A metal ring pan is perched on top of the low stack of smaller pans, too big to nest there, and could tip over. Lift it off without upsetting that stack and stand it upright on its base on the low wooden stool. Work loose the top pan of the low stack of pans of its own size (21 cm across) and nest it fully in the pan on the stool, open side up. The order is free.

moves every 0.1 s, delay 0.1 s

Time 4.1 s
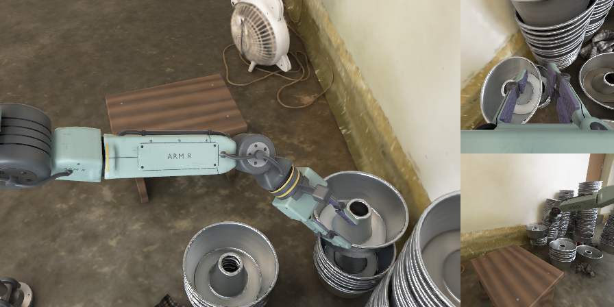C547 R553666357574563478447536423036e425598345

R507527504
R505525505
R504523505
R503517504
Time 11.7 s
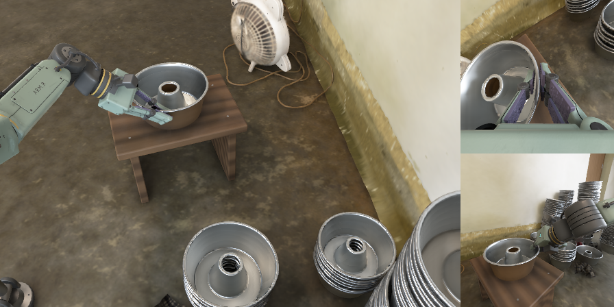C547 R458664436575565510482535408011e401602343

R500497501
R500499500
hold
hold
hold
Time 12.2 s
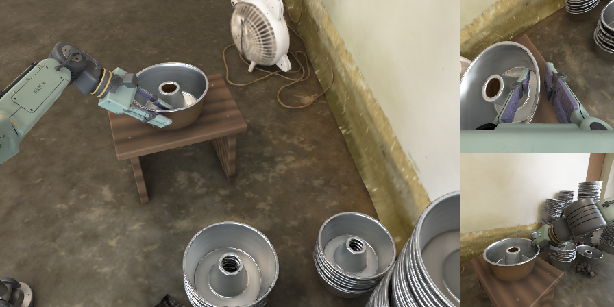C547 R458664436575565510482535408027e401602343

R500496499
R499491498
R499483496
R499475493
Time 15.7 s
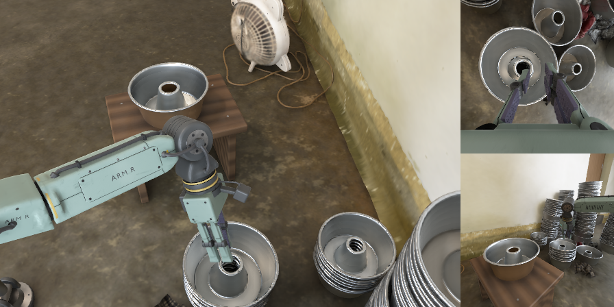C547 R495678354524591467475473407027e409606320

R501511499
R502521499
R503529499499500500500
R503530498
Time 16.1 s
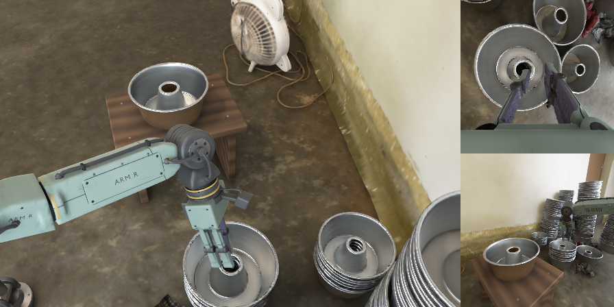C547 R496684353524591467475473407027e409606321

R502526497500500499500
R502521497
R502516498
R501511499
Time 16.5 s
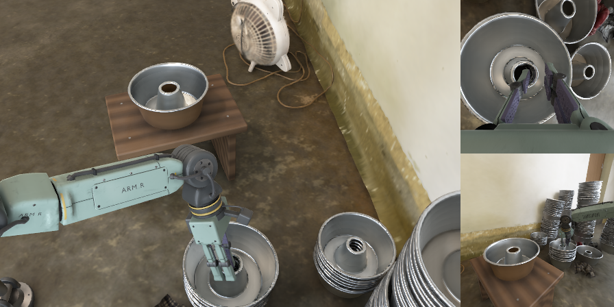C547 R497695352525591466474472407027e412606326

R500507499
R500503499
hold
hold
R500500500500500500472
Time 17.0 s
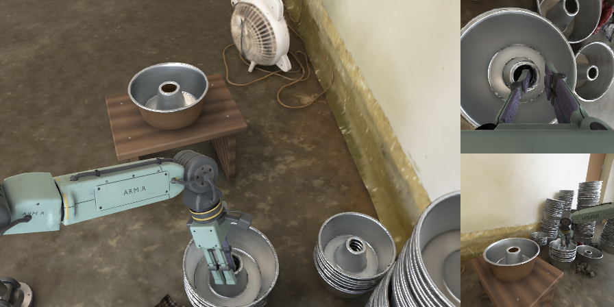C547 R497698352525591466474473407027e413605327

hold
hold
hold
hold
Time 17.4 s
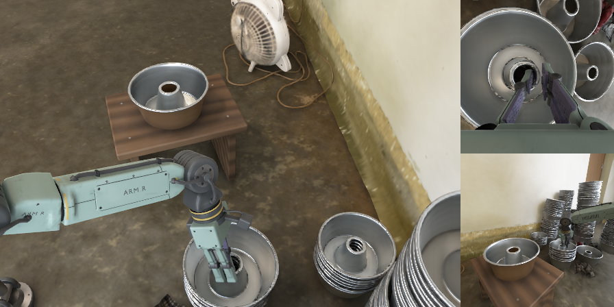C547 R497698352525591466474473407012e413605327

hold
hold
hold
R500498500
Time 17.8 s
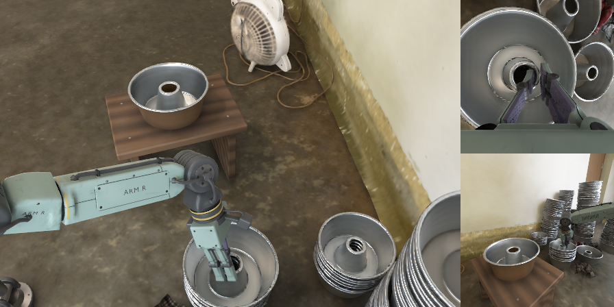C547 R497698352525591466474472407011e413605327

R500497500
R501494500
R501492500
R501492500
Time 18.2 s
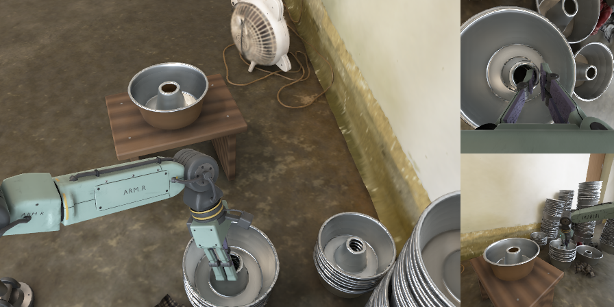C547 R497697352524591466474472407011e413605327

R500492500
R501491500
R501490501
R501492501
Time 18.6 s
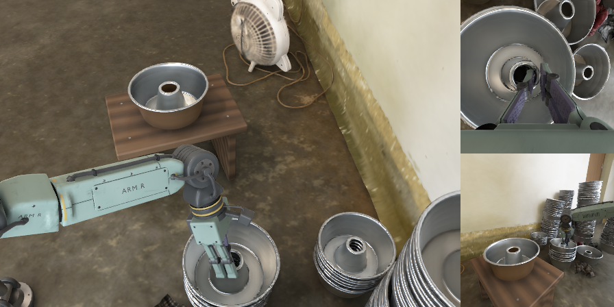C547 R497693351524591466474472407010e412606325

R500496500
hold
hold
hold
R500495500
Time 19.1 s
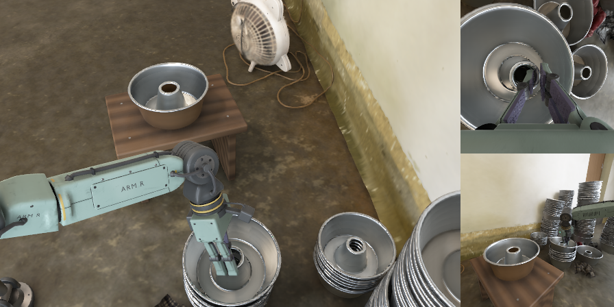C547 R497691352525591466474473407010e411606325

R500487500
R501475500
R501465501500499500500
R499459509500498500500
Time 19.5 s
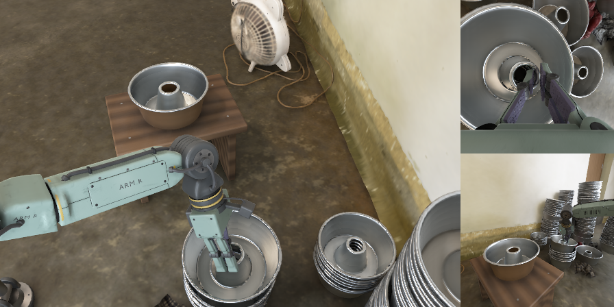C547 R497688352525591466474473407010e410606323

R495458518499496500500
R491461529498493500500
R488466537498491500500
R486467543499490499500
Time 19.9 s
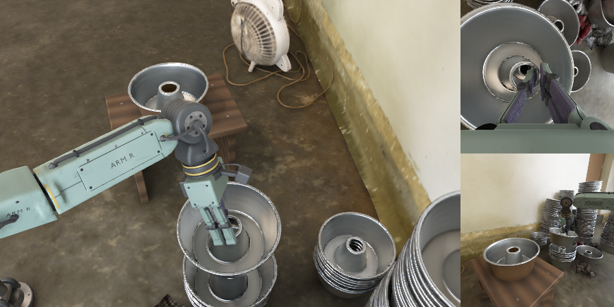C547 R495668359527591467480472406010e409606321

R485468542499491499500
R485468543498491500500
R485467544498490500500
R486468543499490499500
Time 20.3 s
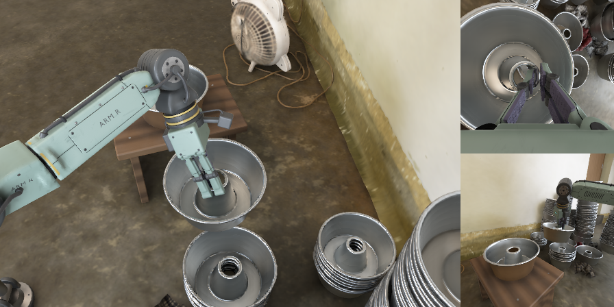C547 R490656375532590470492471405010e410605328

R485468544499490499500
R485470543499490500500e499493527
R485473544499490500500
R484479546499490499500
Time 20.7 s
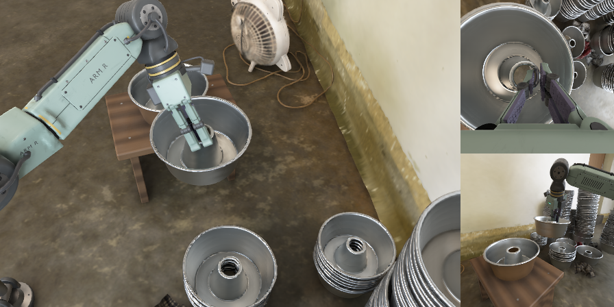C547 R482640396538589473508468406010e410603339

R484485548499490499500
R482489551499490499500
R482492551499490499500
R482496551499490500500
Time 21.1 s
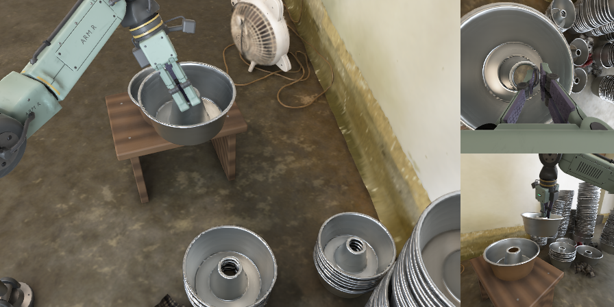C547 R475633417543587477522465409010e410598352

R482498552500490500500e496482532
R483501550500490500500
R483504547500491500500
R485507540500494500500
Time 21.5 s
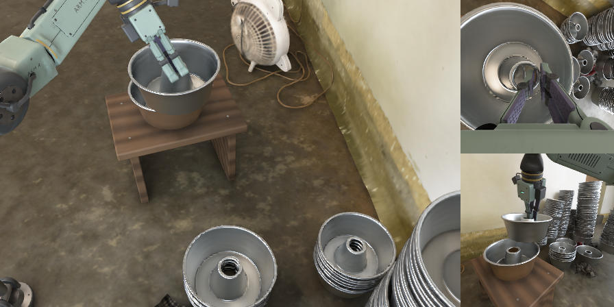C547 R468632437546587481533464413010e410590366

R488507532500496500500
R493506519501498500500
R497504510
R499503504
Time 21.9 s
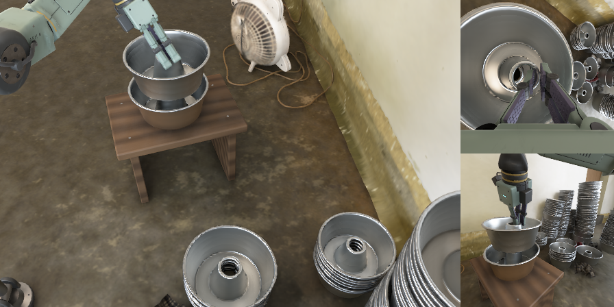C547 R462635453548586484540462417010e410582376

hold
hold
hold
R500503500
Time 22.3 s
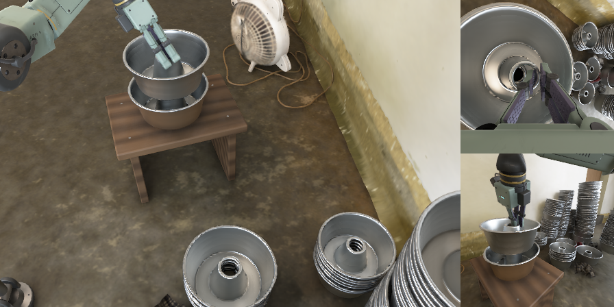C547 R462636455548587485540463416010e410581376

R499508500
R499516500
R498523500500499500500
R498528500
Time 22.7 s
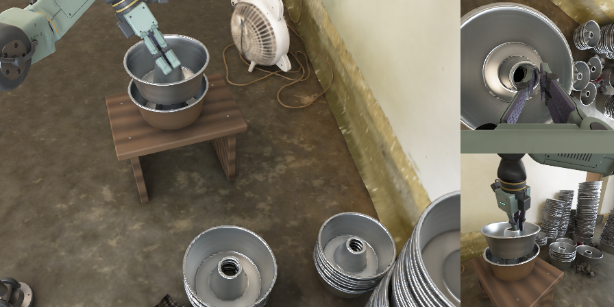C547 R461641455548587485540463416010e410581376

R499528500
R499524501
R499520501
R499515500
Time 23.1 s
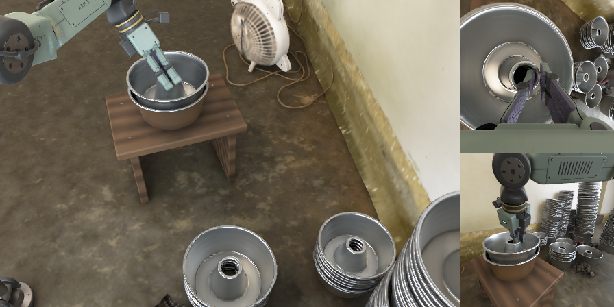C547 R461653455548586485541463417010e411580378

R499511500
R500507500
R500507499
hold
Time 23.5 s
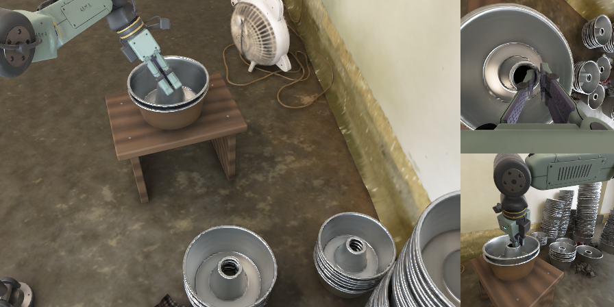C547 R461655455548586485541463417010e412578379

hold
R500504499500500501517
R500501499
R500500499
hold
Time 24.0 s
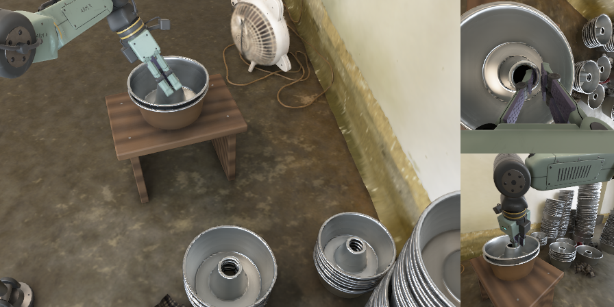C547 R461656455548587485541463417017e412578379

hold
hold
hold
R499497500
R498492501
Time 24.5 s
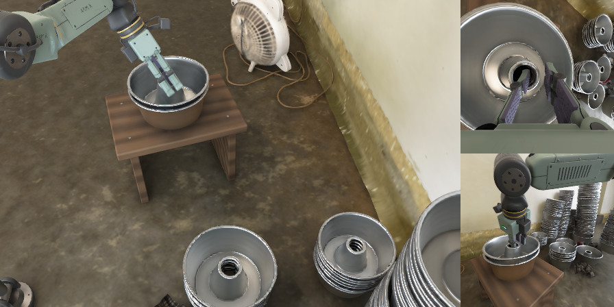C547 R461655455547587485541463417027e412578379

R496483502
R494475503500500500540e491504498
R493465504500500500540
R493460503500501500540
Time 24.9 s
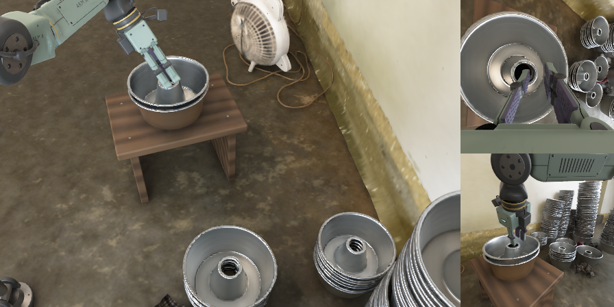C547 R459648456547587485541463417028e410580378

R494460503500501499538
R495463503
R496475502499500500500
R498484501
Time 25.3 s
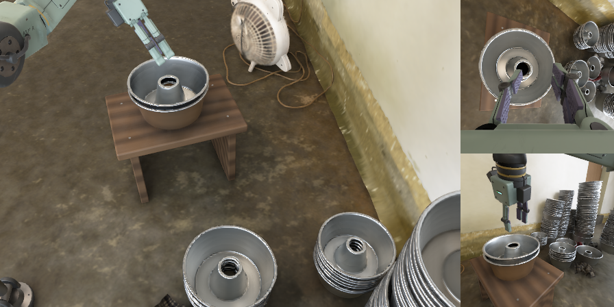C547 R456632457548587485540464416060e408581378

R499494500
hold
hold
hold
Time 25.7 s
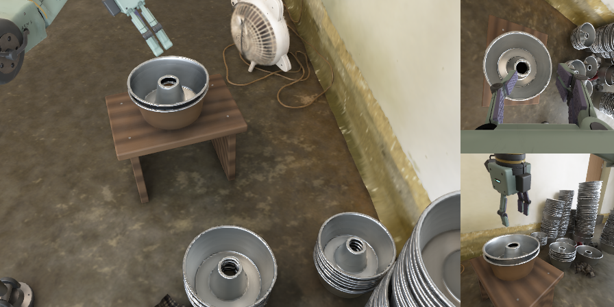C547 R456627457547587485541463416072e407580378

hold
hold
hold
hold
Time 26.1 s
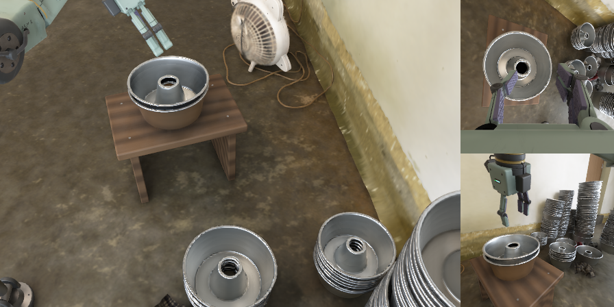C547 R456628457548587485541463416072e408580378

hold
hold
hold
hold
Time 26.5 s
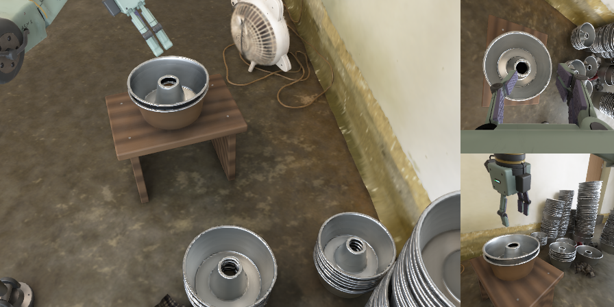C547 R456628457548587485541463416072e408580378

done
